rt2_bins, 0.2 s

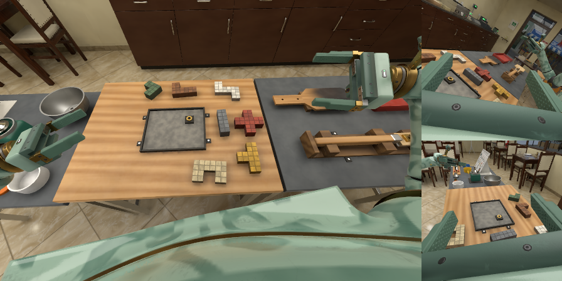R 367 -322 339, 42 90 -12, 89 -38 27, 110. L 404 254 272, 38 -92 9, -89 -34 31, 110. Base. Camera 119 -14 575, 50 -10 -86, -20 -98 0

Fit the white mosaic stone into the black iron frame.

0 128 128 128 128 128 128 0 160 125 130 104 132 152 0 128 128 128
